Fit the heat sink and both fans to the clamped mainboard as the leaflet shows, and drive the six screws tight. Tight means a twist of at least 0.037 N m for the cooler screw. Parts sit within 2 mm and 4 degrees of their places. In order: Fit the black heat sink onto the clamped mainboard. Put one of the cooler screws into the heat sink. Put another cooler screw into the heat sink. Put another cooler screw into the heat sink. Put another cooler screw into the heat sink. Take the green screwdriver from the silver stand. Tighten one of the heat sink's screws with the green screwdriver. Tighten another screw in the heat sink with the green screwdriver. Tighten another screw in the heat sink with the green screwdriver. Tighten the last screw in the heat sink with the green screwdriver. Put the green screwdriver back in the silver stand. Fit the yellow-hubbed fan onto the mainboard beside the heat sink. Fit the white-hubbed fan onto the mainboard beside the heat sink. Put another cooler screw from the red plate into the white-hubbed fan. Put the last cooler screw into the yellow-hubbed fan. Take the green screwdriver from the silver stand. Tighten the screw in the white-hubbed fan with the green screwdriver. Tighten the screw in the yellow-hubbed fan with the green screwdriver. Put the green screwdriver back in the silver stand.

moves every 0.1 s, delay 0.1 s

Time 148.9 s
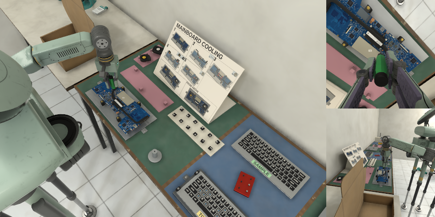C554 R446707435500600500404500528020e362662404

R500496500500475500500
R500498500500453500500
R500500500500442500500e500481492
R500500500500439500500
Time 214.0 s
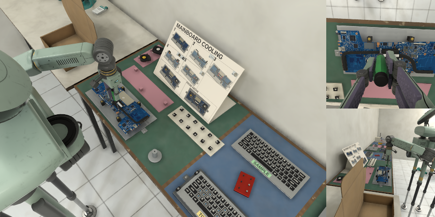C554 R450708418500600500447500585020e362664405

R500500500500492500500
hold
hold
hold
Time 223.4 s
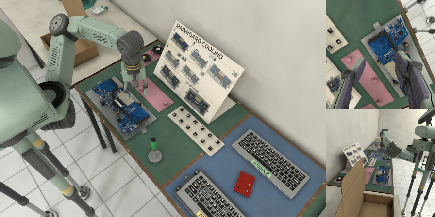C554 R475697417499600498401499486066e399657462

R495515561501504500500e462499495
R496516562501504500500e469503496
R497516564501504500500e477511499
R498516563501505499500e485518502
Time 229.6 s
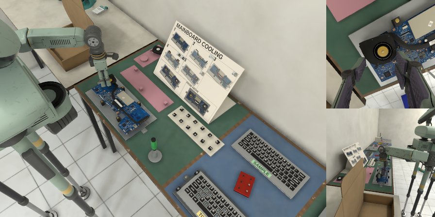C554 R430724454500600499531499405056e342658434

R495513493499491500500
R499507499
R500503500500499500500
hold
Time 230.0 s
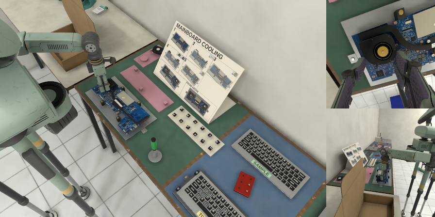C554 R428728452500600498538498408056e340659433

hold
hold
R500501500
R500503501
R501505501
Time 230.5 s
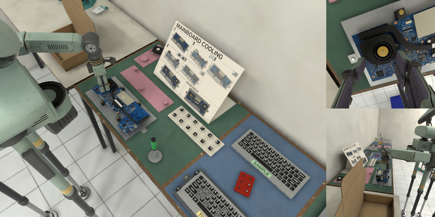C554 R428728452500600498538498408056e340659433

R501505500
R500504500
R499503500
R500500500
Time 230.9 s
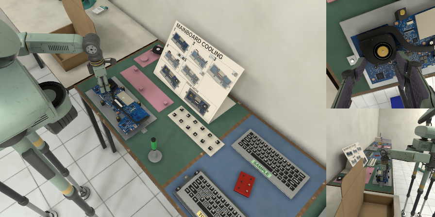C554 R429730452500600498538498408056e341660433

hold
hold
hold
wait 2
R500500500500500500510
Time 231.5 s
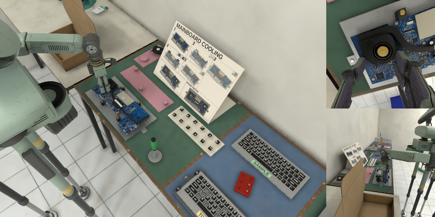C554 R429730452500600498538498408056e341660434

R500500500500500500506
hold
hold
R500499500
R500497500
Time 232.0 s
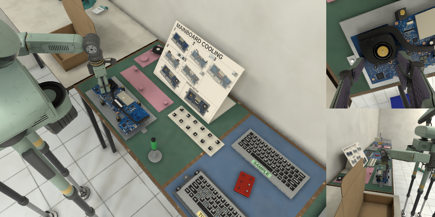C554 R429730452500600498538498408062e341659434

R500494500
R500489500
R500486500
R500490500
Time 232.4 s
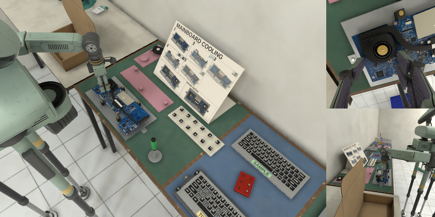C554 R429726452500600498538498408062e341658433

hold
hold
hold
R499504500503500498500
R499509500505501497500
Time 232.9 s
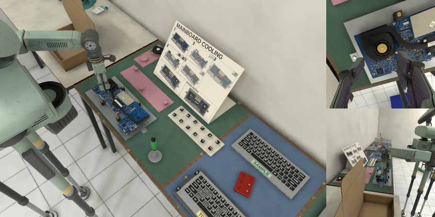C554 R429725452500600498538498408062e340658432

R500511500504501498500
R501510500
R501507500
R500505500
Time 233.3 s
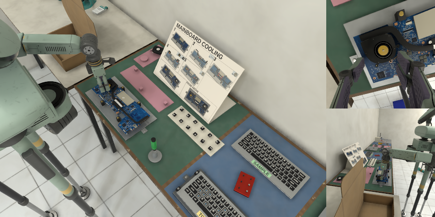C554 R429729452503600503537502407062e339660431

hold
hold
hold
R500500500500500500489
hold
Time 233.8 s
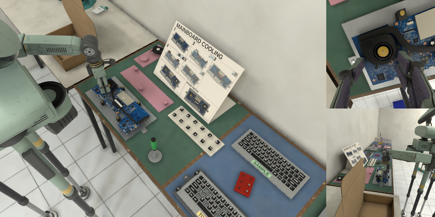C554 R429730453503600503537502407062e339660432

hold
hold
hold
R500500500500500500492
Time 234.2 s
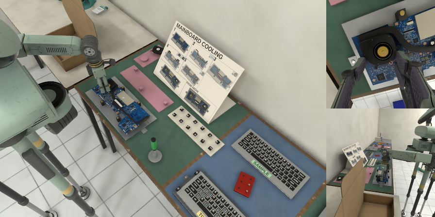C554 R429730453503600503537502407056e339660432

hold
hold
R499499500498499501500
R499497499496499503500
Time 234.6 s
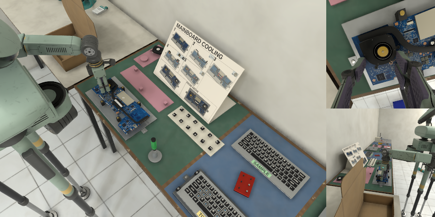C554 R428730452502600502538501407056e339660432

hold
hold
hold
hold
R500501500
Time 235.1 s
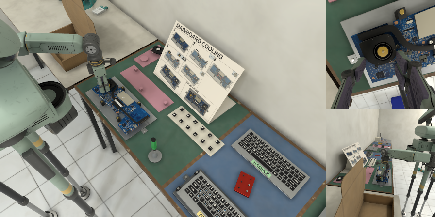C554 R428729452500600499538499408056e340659433

R500502500
R500502500
R500502500
R500502500
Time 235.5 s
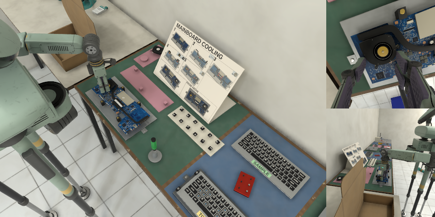C554 R428730452500600499538499408056e340659433

R500503500
R500503500
hold
R500501500
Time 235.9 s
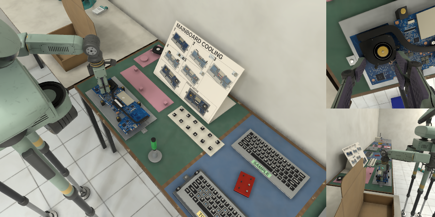C554 R428731452500600499538499408056e340660433

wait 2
R500501500499500500510
R500501500500500500505
R500501500500500500500
hold
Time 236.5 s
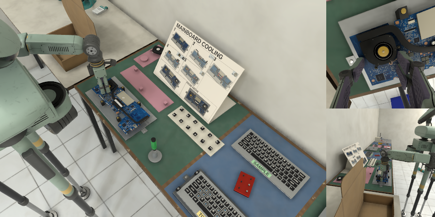C554 R428731452500600499538499408061e340660433

R500498500
R500496500
R500491500
R500487500
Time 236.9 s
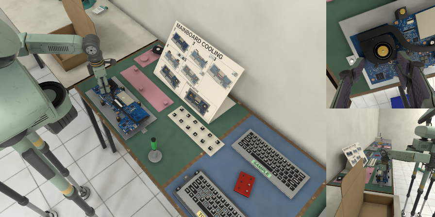C554 R428729452500600499538499408061e340659433

R500487500
hold
hold
hold
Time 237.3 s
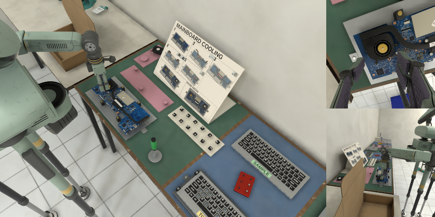C554 R428726452500600499538499408061e340658432

R503494506500502500506
R506488514500504500500
R513488528500508500500
R520493542500512500500
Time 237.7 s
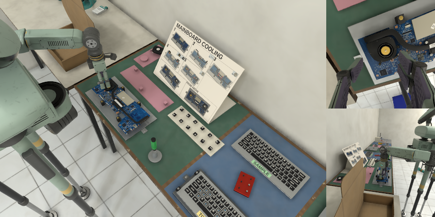C554 R431722458500600499533499406067e343657435

R526498553500514500500
R529500559501515500500
R532500560501516500500
R535500559501517500500
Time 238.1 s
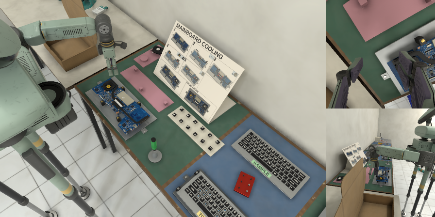C554 R442722481500600498512498401067e358661449

R539500556501517500500
R544501554502517500500
R549501550502517499500
R553500546502517499500
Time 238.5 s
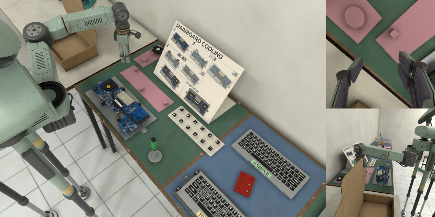C554 R459722503500600498489498401067e380664460

R555500542502517499500
R558502537502516500500
R556505534502515500500
R551508531502514499500
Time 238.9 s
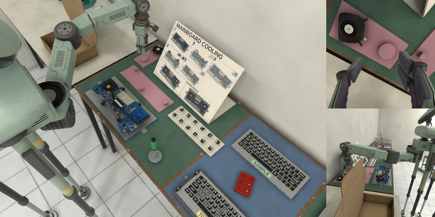C554 R481723518499600499467498406067e410668465

R540514525502513499500
R530519518502510499500
R517518510502506500500
R507515505501503500500
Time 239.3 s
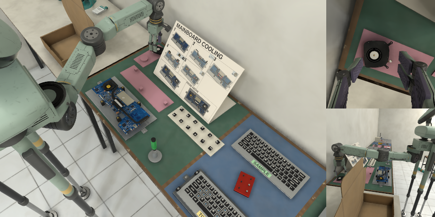C554 R494729526500600499453499412067e430674463

R501509502
hold
hold
hold
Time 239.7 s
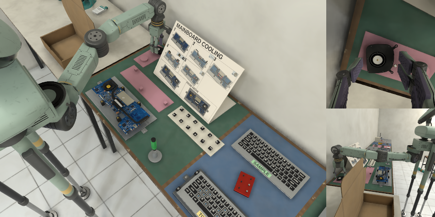C554 R494731526500600500453500412067e431675463

R500504501501501499500
R500509501
R500510501
R501506500
hold
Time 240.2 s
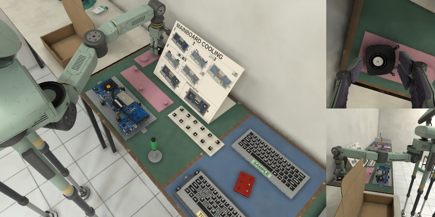C554 R494734527501600500452501412067e429676463

hold
hold
R500500500500500500483
hold
hold
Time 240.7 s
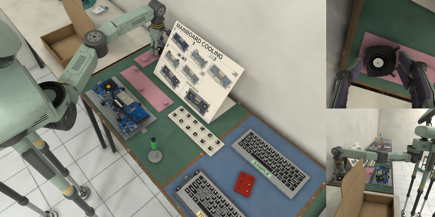C554 R494735527501600501452501412064e429676463

hold
hold
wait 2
R500500500500500500490
hold
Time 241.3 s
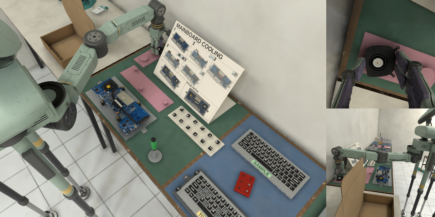C554 R494735527501600500452501412056e430676463

hold
hold
hold
R500498500
R500495500
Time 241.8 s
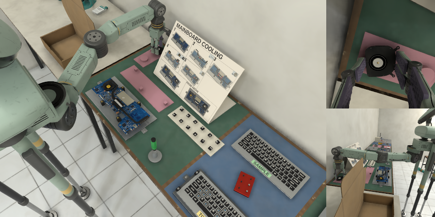C554 R494734527500600500452501412056e429676463

R500489500
R499484500
R498477499
R494472497
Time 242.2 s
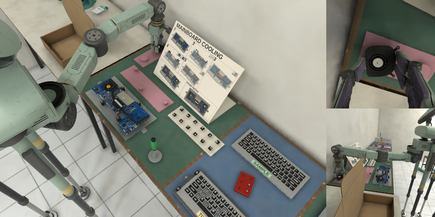C554 R494728527501600501452501412056e430673463

R485467492
R476467485
R473476473500500500500
R475486460500500500500
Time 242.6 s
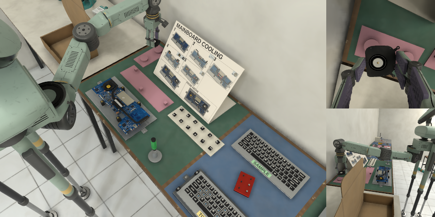C554 R486716521501600502452502412056e415666464

R481495446500500500500
R485499436500502499500
R490502431499511499500
R492504431499523500500
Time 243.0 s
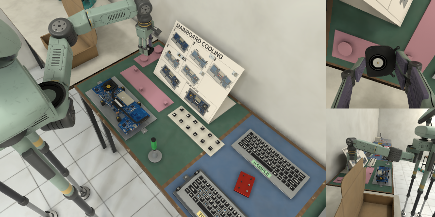C554 R480715497502600504447504415056e394662463

R494506430499535500500
R495505432499541500500
R495506430499545500500
R495505431499545500500
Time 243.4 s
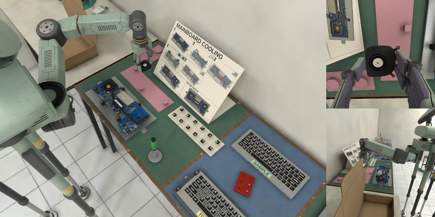C554 R478717469504600503411505454056e386663462

R495506430499546500500
R495505429498547499500
R495506430498546499500
R495506431498546500500
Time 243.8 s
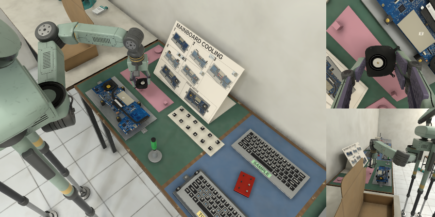C554 R476719441505600500401505516056e385667462

R495507434499544500500
R496508441499539500500
R497511452498532499500
R497515463498527500500
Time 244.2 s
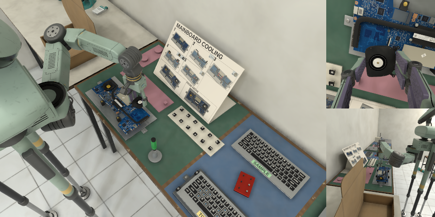C554 R474722417504600496425506565056e394670465

R498516479499517500500
R500513491499507500500
R500508498499502500500
hold
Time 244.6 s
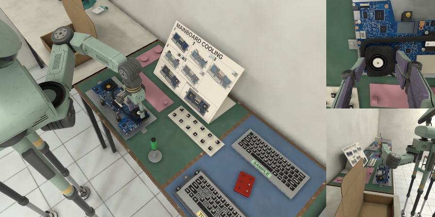C554 R474728411503600494436507576056e397674466

R500500500
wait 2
R501502500
R501503500
hold
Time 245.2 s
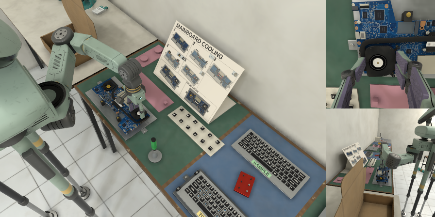C554 R474728411504600494436507576056e398675466

R500501500
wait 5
R499500500
hold
hold
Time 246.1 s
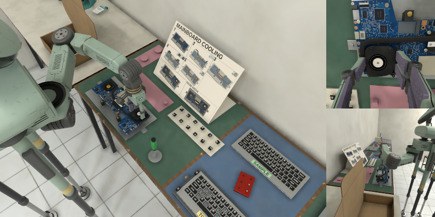C554 R474729411504600494436507576056e397675466

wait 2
R500501500
R501502500
R501503500
R500503500
R500503500
